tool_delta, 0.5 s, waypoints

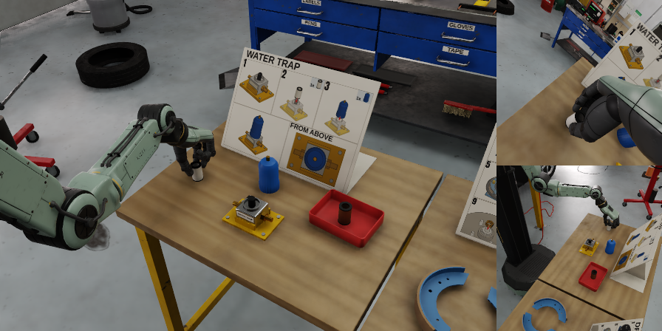R -200 779 986, 0 100 0, 50 0 86, 25, tips 20 33 149, 31 76 150, 8 79 150, -13 48 80. Camera 824, -4 62 78, 100 7 0

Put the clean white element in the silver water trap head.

R498499473500500500481t501511497i500495498m499492497r500500494
